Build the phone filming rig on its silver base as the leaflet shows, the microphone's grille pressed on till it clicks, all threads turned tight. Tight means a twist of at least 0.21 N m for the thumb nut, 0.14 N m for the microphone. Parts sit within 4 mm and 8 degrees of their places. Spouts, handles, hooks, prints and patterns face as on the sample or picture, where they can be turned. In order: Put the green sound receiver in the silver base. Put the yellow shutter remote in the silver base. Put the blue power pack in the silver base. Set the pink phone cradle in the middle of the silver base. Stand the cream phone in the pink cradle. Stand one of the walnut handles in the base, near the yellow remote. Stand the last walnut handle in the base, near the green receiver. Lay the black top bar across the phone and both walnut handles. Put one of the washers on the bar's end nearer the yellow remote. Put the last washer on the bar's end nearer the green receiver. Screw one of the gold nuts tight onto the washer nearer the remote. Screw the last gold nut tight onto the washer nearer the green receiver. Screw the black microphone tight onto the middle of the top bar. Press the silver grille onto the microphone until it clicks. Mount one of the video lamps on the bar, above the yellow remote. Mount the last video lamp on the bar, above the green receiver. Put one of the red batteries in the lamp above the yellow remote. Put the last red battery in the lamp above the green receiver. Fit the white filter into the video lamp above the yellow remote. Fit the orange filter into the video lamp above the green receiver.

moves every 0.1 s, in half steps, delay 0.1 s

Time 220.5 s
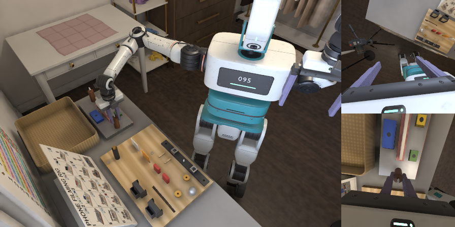C548 R424745455500600500577500564040e460659519 L600633372500600500405500531128e665593399

hold
R500498500
R500484500
R500468500
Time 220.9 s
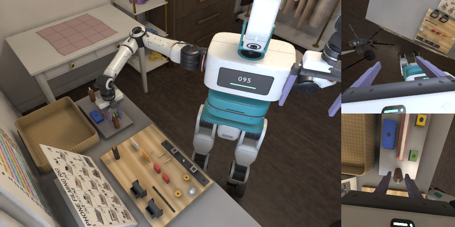C548 R424744455500600500577500564049e460659519 L600633372500600500405500531128e665593399

R503448497
R510434493e507504510
R536438479e503506503
R563454461e496502496
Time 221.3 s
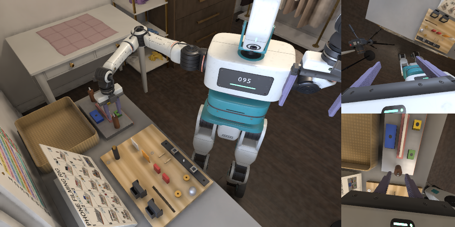C548 R428731453500600500577500564049e461659521 L600633372500600500405500531128e664593399

R580480450e487496484
R587502446e482502476
R588508445
R590508443500498500500
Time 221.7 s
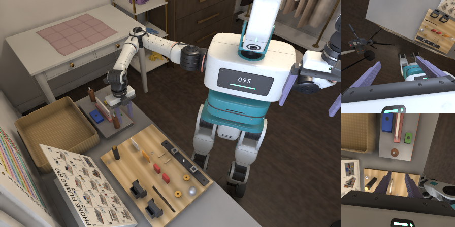C548 R446729442499600500577500564049e457659516 L600633372500600500405500531128e664593399

R591510445
R590510443
R590510443
R590510446
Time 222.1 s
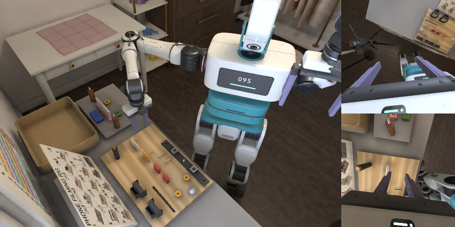C548 R466731429499600501576501565049e449657502 L600633372500600500405500531128e664593399

R590508446
R590508443
R588508442
R590508443e490496378 Le499500499
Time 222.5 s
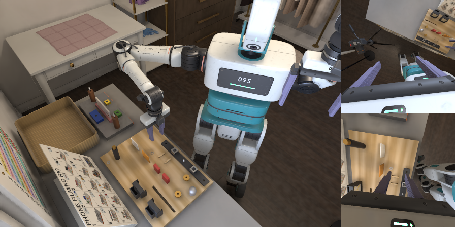C548 R486733417499600501576500565049e443658478 L600633372500600500405500531128e664593399

R591508445e502494370
R588510445499500499500e514498371
R584516449
R574524453
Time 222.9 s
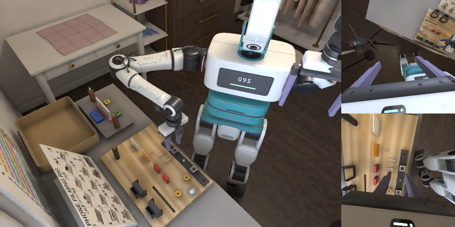C548 R506736406499600500576500565049e446657449 L600633372500600500405500531128e664593399

R554536467
R531546481
R514544492499498499500
R504534496
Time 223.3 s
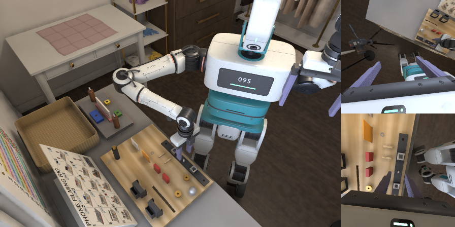C548 R514745400500600500576500565049e451662438 L600633372500600500405500531128e664593399

R501520499
hold
hold
hold
hold
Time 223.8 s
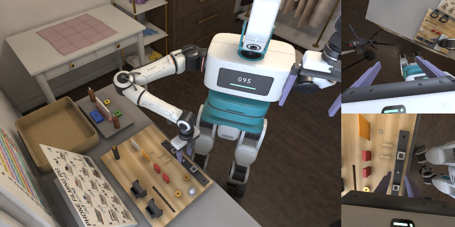C548 R514747400500600500575500566049e451664438 L600633372500600500405500531128e664593399

R499510501
R500522503
R500528503
R500526500
